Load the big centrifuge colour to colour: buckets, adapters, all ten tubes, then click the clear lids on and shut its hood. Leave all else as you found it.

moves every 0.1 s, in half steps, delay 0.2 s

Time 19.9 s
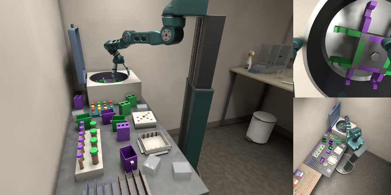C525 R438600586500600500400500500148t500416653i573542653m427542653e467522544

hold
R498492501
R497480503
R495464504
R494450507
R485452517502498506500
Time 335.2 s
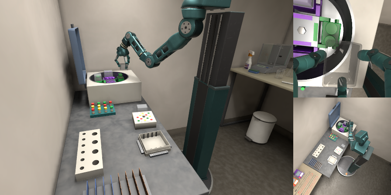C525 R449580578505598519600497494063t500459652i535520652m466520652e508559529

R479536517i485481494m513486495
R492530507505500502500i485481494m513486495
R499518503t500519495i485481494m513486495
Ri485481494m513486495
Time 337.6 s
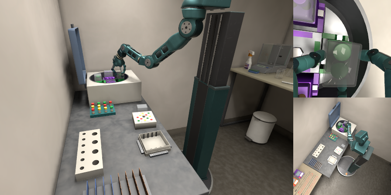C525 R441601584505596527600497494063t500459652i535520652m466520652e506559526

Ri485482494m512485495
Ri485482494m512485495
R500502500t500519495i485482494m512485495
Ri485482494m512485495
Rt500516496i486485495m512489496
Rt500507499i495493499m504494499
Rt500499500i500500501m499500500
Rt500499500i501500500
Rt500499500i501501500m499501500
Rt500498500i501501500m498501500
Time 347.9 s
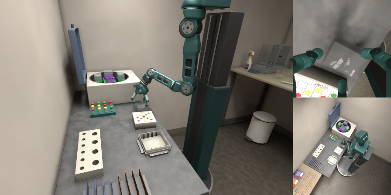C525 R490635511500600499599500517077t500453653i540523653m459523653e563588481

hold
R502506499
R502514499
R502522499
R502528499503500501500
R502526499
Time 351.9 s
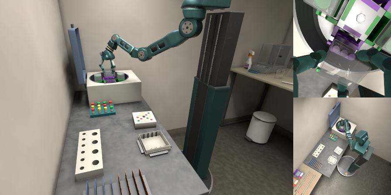C525 R424587554500600500595500531063t500460652i535520652m466520652e494547526

hold
R500502500505498502500
R500504500510496505500
R502510499i478488492m522489492
R502514499504498500500i478489492m522489492
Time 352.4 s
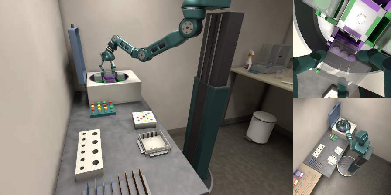C525 R424587555499600501595500532063t500460652i535520652m466520652e495548525

R500516500i478489492m522489492
R500518500i478489492m522489492
R500520500i478489493m522489493
R500522500i478489493m522489493
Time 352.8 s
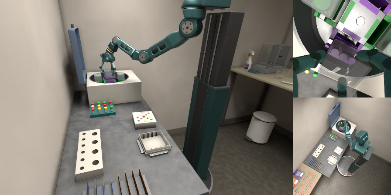C525 R424590555498600505594500533063t500460652i535520652m466520652e496550524

R500520500i478489492m522489492
R500518500i478489492m522489492
R500514500i478489492m522489492
R500512500i478489493m522489493
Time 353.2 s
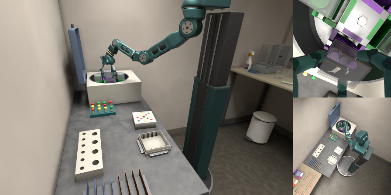C525 R424595555498600505594500533063t500460652i534520652m466520652e497552523

R500510500i478489493m522489493
R500512500i478489492m522489492
R500512500i478489492m522489492
R501512497i478489492m522489492
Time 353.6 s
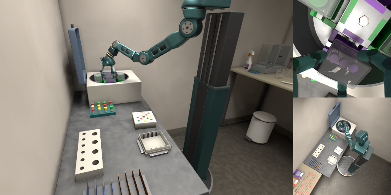C525 R424597555498600505594500533063t500460652i534520652m466520652e497552523

R502512499i478489492m522490493
R500514500i478489492m522490493
R499516503i478489492m522490493
R500518504i478489492m522490493
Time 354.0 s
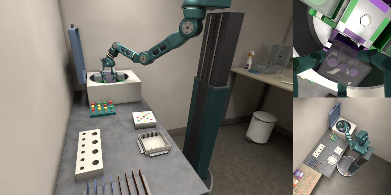C525 R424599554498600505594500533063t500460652i534520652m466520652e497553523

R500520504i478489492m522490493
R498522507i478489492m522490494
Ri478489492m522490494
Ri478489492m521490494
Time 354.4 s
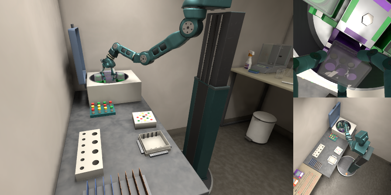C525 R424600554498600504594501533062t500461652i534520652m466520651e497552523

Ri478489492m521490494
Ri477489492m521490494
Ri477489492m521490495
R501520504i477489492m521491495
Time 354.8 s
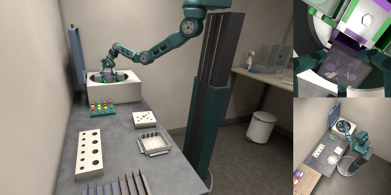C525 R424600554497600504594501533062t500461652i535520652m466520651e497552523

Ri477489492m521491495
R500512504i477489492m521491495
R500502504i477489492m521491495
R500492504i477489492m522491495
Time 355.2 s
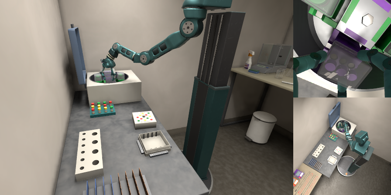C525 R424600554497600504594501533062t500461652i535520652m466520651e497552523

R501482504i477489492m522491494
R501474504i477489492m522491494
R502468499i477489492m522491493
R502464499i477489492m522491493
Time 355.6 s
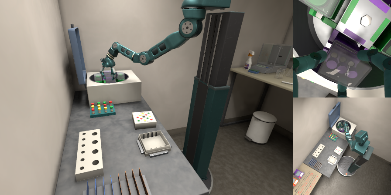C525 R424598555498600505594500533062t500461652i535520652m466520652e497552523

R499464498i477489492m522491493
R498470501i477489492m522491494
R498478501i477489492m522491494
R500488500i477489492m522491493
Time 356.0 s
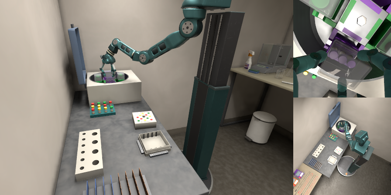C525 R424591555498600505594500533062t500461652i535520652m466520652e496550524

Ri477490492m522491493
Ri477490492m522491493
Ri477490492m522491493
Ri477490492m522491493
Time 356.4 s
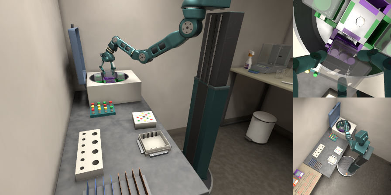C525 R424589555498600505594500533062t500461652i535520652m466520652e495550524

Ri477490492m522491493
R502504499497502499500i477490492m522492493
R502508499495502498500i476490492m522492493
R500510500i476490492m523492493
R500512500i476490492m523492493
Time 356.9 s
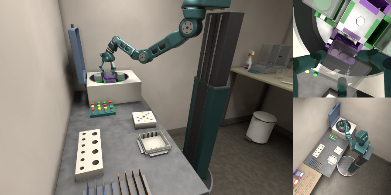C525 R424589554498600504594500533062t500461652i535520652m466520652e495550524

R499516498i476490492m523492493
R499520498i476490491m523492493
R500522500i476490491m523492493
R502522499i476490492m523492493
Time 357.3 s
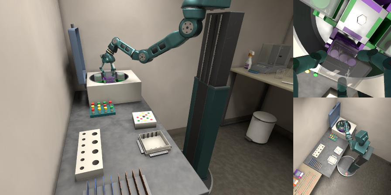C525 R424592554499600503595500532062t500461652i535520652m466520652e496550524

R502520499i476490492m523492493
R500518500i476490492m523492493
R500514500i476490492m523492493
R500512500i476490492m523492493
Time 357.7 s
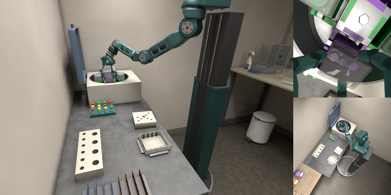C525 R425596554499600503595500532062t500461652i535520652m466520652e496551524

R500512500i476490492m523492493
R500512500i476490492m523492493
R500510500i476490492m523492493
R500510500i476490492m523492493
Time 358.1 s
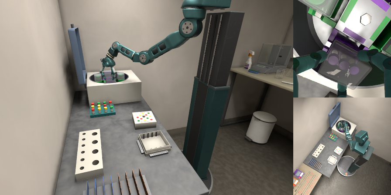C525 R424599554499600503595500532062t500461652i535520652m466520652e497552523

R500510500i476490492m523493493
R502512499i476490492m523493493
R502512499i476490492m523493493
R500516500i476490492m523493494
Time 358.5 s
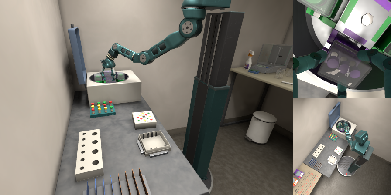C525 R424601554499600503595500532062t500461652i535520652m466520652e497552523

R500522500i476490492m523493494
R501524497i476490492m523493494
R501524497i476490492m523493494
Ri476490492m523493493
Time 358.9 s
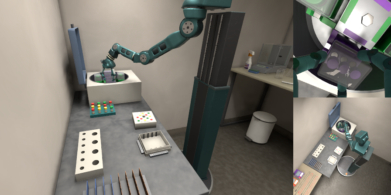C525 R424601554498600503595501532062t500461652i535520652m466520652e497552523

R500522500i476490492m523493494
Rt500515496i479488493m521488493
hold
hold
R500510500
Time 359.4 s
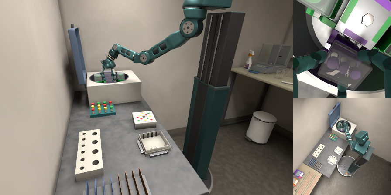C525 R424602554498600503595501532062t500461651i535520652m466520652e497552523

R500500500t500511498i484491496m516491496
R500498500t500504499i494497499m505497499
Rt500499500i501500500m499500500
Rt500499500
Rt500499500i501501500m499500500
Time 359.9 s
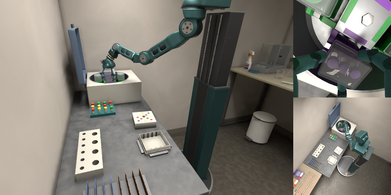C525 R424601554499600503595500532064t500460652i536521652m465520652e497552523

Rt500498500i501501500m499501500
Rt500496500i503502500m496502500
Rt500495500i504502500m496502500
Ri502501500
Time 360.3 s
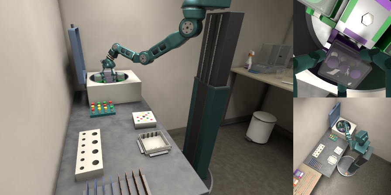C525 R424601554499600503595500532068t500458652i538522652m463521652e497552523

hold
R500498500
R500488500
R500472500
R500452500
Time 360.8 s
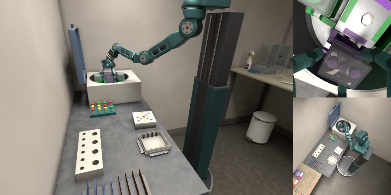C525 R424601554499600503595500532076t500454652i540523652m460523652e497552523

R500432500t500497500i503502500m497502500
R497410499499502503500t500491500i508504500m492505500
R494392496498502505500t500486500i512507500m488507500
R486378491495500510500t500484501i514508500m486508500
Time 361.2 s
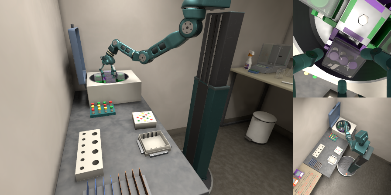C525 R424590554499600503595500532079t500452652i542524652m459524652e495549524

R475370486493500516500t500485501i514508500m486508500
R469368480491500521500
R463370478491500525500
R460372475489500528500
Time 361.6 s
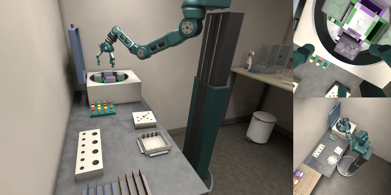C525 R421568553492600500595508532113t500434653i556532653m444532652e492542527

R458372476489500528500
R456374475489500528500
R452378472489500528500
R445384470489500528500
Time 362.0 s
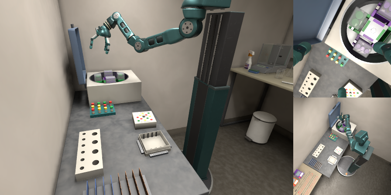C525 R413541548473596493591528530123t500430653i561535653m439535652e488531529

R438394469491500525500
R426406465492500523500
R417420464494500522500
R418440468495500519500
